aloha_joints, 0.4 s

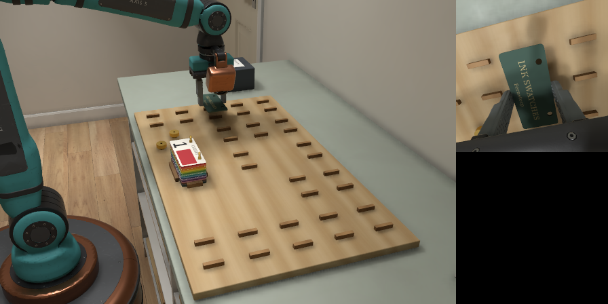R joints -30 -8 115 0 73 96, 494 249 70, -1 0 -100, 92 40 -1, 54. Camera 665 -916 565, -10 87 -49, 99 11 0
[-0.519, -0.142, 2.013, 0.006, 1.273, 1.678, 0.49]

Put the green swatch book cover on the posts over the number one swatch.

[-0.313, -0.240, 2.038, 0.003, 1.343, 1.474, 0.40]
